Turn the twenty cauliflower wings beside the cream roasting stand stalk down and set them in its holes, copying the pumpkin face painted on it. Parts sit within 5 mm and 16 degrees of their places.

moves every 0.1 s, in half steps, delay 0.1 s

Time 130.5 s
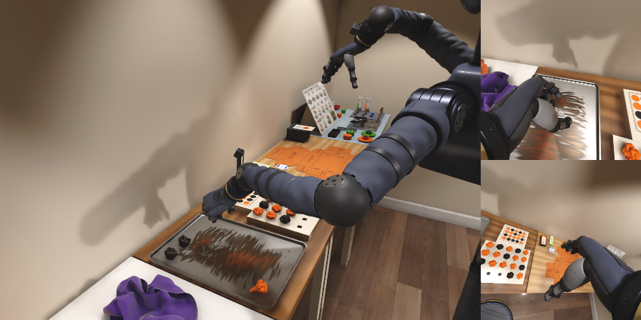C523 R587550529500600500435500576096t515488623i521606624m504606625r487607622l472604602e664508564 L479641464513589544599485500031t515485624i515421626m506457574r490460566l479461559e547575382

L387532440489512498500
L400540445494506499500
L420546456
L446544469
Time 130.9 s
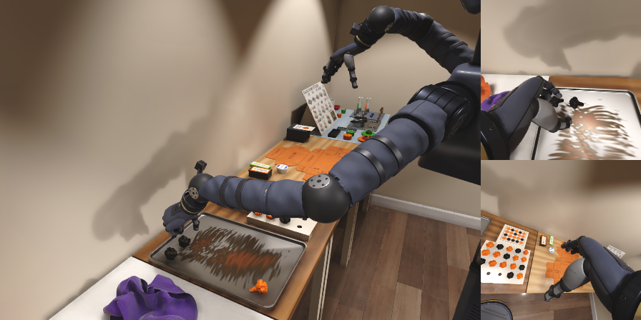C523 R587550529500600500435500576096t515488623i521606624m504606625r487607622l472604602e664508564 L459647453517590540599484494031t515485624i515421626m506457574r490460566l479461559e543584396

L468540483
L487532492
L496520498
L500510500
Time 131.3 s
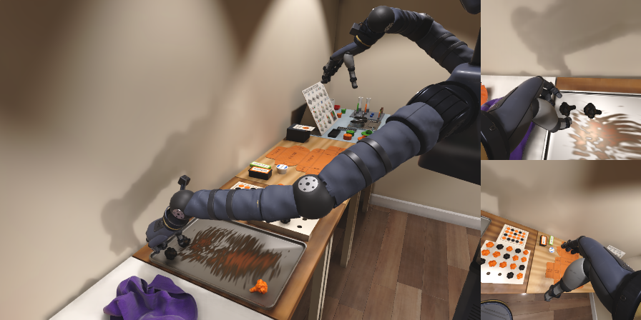C523 R587550529500600500435500576096t515488623i521606624m504606625r487607622l472604602e664508564 L453654450517590539599484494031t515485624i515421626m506457574r490460566l479461559e542588403

hold
hold
hold
L502516499
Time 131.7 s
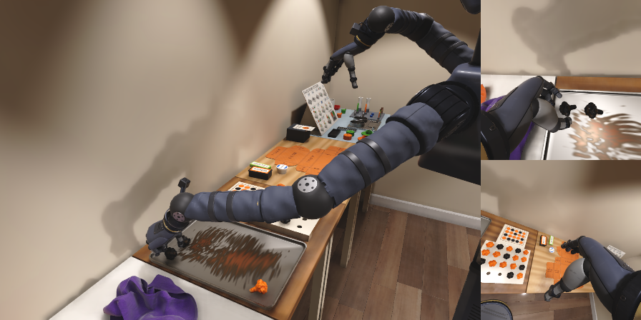C523 R587550529500600500435500576096t515488623i521606624m504606625r487607622l472604602e664508564 L453655450517590539599484495031t515485624i515421626m506457574r490460566l479461559e542588404

L502530499500502500500
L501534502
L500530503t500495500i500505500
L500520500t500488500i500513500
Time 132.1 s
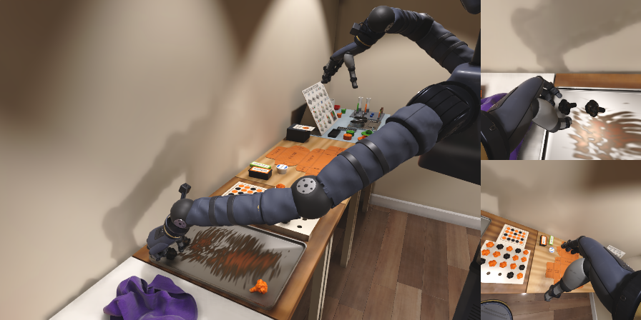C523 R587550529500600500435500576096t515488623i521606624m504606625r487607622l472604602e664508564 L453661450517590539599484494030t515484625i515422626m506457574r490460566l479461559e542591409

L502508499t500488500
L500502500t501498499i501504499
Lt501495498i502506498m500500499r500499498l500500499
Lt501492498i502509498m500500497r500500497l500500497
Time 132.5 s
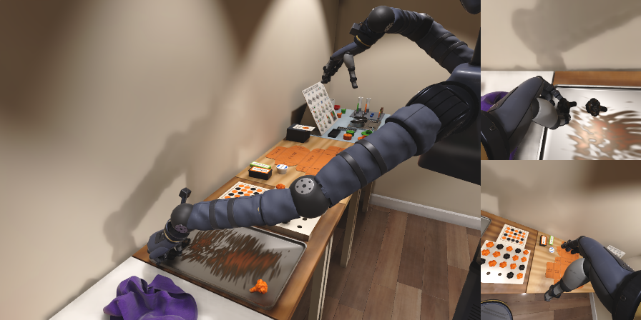C523 R587550529500600500435500576096t515488623i521606624m504606625r487607622l472604602e664508564 L453663450517590539599484494020t515478625i515429626m506457574r490460566l479461559e542591410

Li500507499l501500497
L501494502i500507499m500500497r500500497
L507474503m500500497r500500497l501499497
L519452506498502501500i501508498m500500497
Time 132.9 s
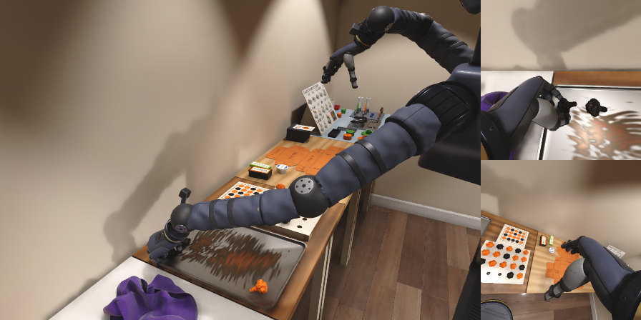C523 R587550529500600500435500576096t515488623i521606624m504606625r487607622l472604602e664508564 L453662450517590539599484494019t515477624i515430625m506457570r490460563l479461556e542591407

L542438517494508502500m500500497r500500497
L567434533487514502500m500500497r500499497l500500498
L591440549477526506500
L610448559468540510500m500500497r500499497l500500498
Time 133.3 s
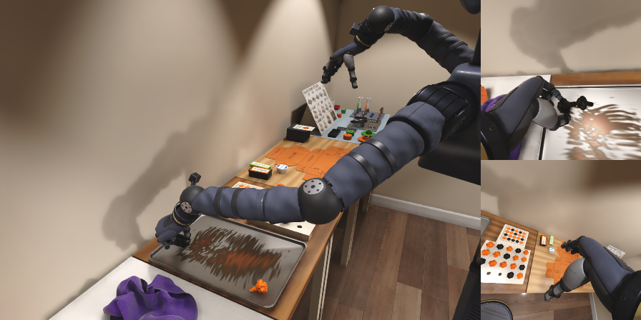C523 R587550528500600500435500576096t515488623i521606624m504606625r487607622l472604602e664508564 L466648456517594528598486485019t515477624i515431625m506457566r490459559l479460553e545582391

L622460566463546514500
L625468566461546518500
L627476565463546521500i501507499m500499498r500499499l500499499
L628480567465546523500
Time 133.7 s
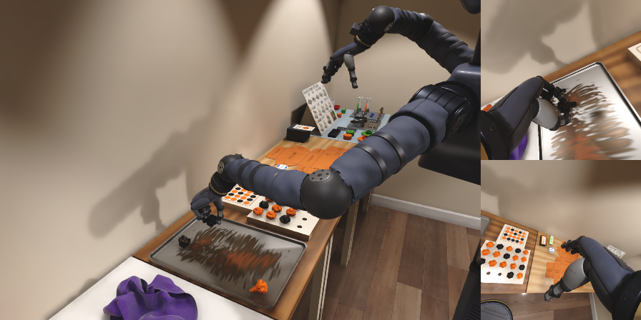C523 R587550529500600500435500576096t515488623i521606624m504606625r487607622l472604602e664508564 L492641469508600495589491456019t515477624i515431625m506456564r490459557l479460552e544577388

L630486567467546526500e496530532
L629492565469546529500m500499500r499499499l500499499e497542544
L631498564472544530500
L633502563474542533500
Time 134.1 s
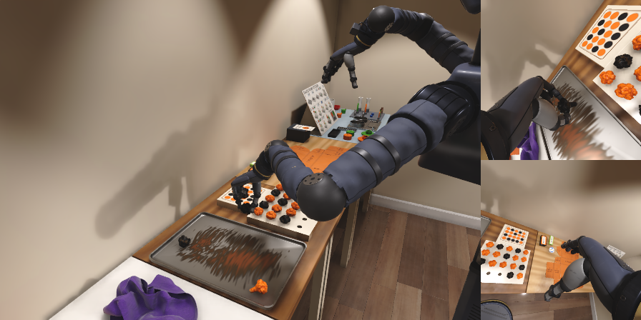C523 R587550529500600500435500576096t515488623i521606624m504606625r487607622l472604602e664508564 L516639481485596475574494433019t515477624i515430625m506455563r490458556l478459551e544587397

L631506561477542536500
L630510560479542537500
L629516558484538533500
L625524556487534531500e541566586
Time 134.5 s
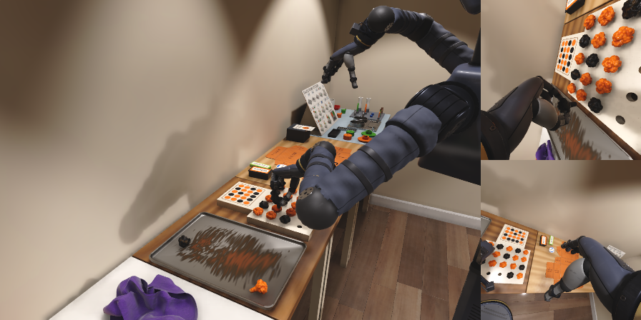C523 R587550529500600500435500576096t515488623i521606624m504606625r487607622l472604602e664508564 L547641495449581471548498413020t515477624i515430625m506455563r490458556l478458551e550603414

L611530549493522522500e545556581
L592534543497510510500e549548566
L565536530e541536544
L540536518
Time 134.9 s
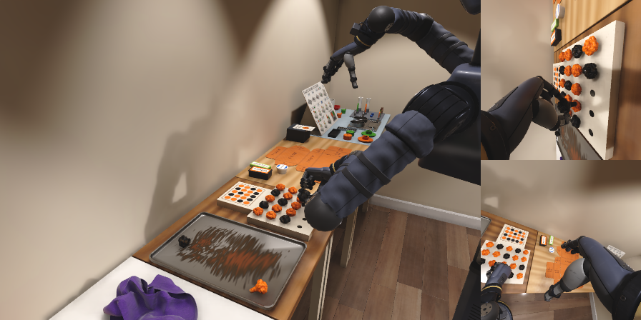C523 R587550529500600500435500576096t515488623i521606624m504606625r487607622l472604602e664508564 L565646504438574474539500408020t515477624i515430625m506455563r490458556l478458551e560614429

L517528507
L507518503
hold
hold
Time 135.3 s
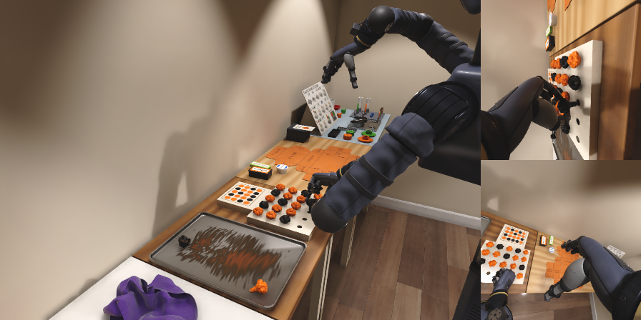C523 R587550529500600500435500576096t515488623i521606624m504606625r487607622l472604602e664508564 L569652506439574473539499408020t515477624i515430625m506455563r490458556l478458551e562616430

L500500500
hold
hold
L499506498
L499512498
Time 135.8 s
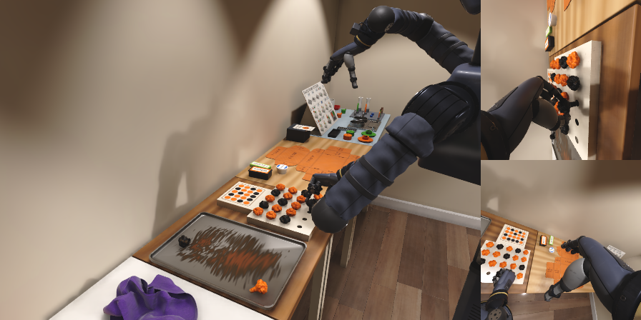C523 R587550529500600500435500576096t515488623i521606624m504606625r487607622l472604602e664508564 L569652506439575474539500408020t515477624i515430625m506455563r490458556l478458551e562616430

L500518500
L500520500
L500518500502500499500
L500514500t501493499i500506499r500499500
